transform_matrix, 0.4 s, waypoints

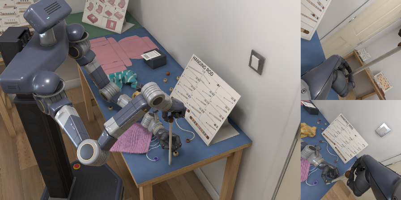R 559 -204 1064, 2 1 -100, 67 74 2, 0, tips 17 40 101, 20 52 102, 6 44 72, -10 40 64, -21 39 58. L 558 -211 888, -1 -100 5, -100 2 7, 0, tips 16 -35 106, 19 -54 108, 6 -45 63, -10 -43 56, -22 -42 51. Base. Camera 560 -1170 1953, -7 77 -63, 100 7 -2
right matrix: -0.745 0.667 0.016 0.559 0.667 0.745 0.008 -0.204 -0.006 0.016 -1.000 1.064; gripper: 0.000; thumb: 0.017 0.040 0.101; index: 0.020 0.052 0.102; middle: 0.006 0.044 0.072; ring: -0.010 0.040 0.064; little: -0.021 0.039 0.058
left matrix: 0.067 -0.998 -0.015 0.558 0.048 0.018 -0.999 -0.211 0.997 0.066 0.049 0.888; gripper: 0.000; thumb: 0.016 -0.035 0.106; index: 0.019 -0.054 0.108; middle: 0.006 -0.045 0.063; ring: -0.010 -0.043 0.056; little: -0.022 -0.042 0.051
base: 0.000 0.000 0.000

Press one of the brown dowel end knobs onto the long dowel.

right matrix: -0.745 0.668 0.000 0.560 0.668 0.745 -0.004 -0.206 -0.002 -0.003 -1.000 1.072; gripper: 0.021; thumb: 0.017 0.023 0.108; index: 0.016 0.075 0.108; middle: 0.006 0.044 0.074; ring: -0.010 0.040 0.066; little: -0.020 0.039 0.059
left matrix: 0.069 -0.998 -0.016 0.558 0.046 0.019 -0.999 -0.212 0.997 0.068 0.048 0.886; thumb: 0.016 -0.047 0.101; index: 0.023 -0.039 0.095; middle: 0.006 -0.045 0.064; little: -0.021 -0.041 0.051
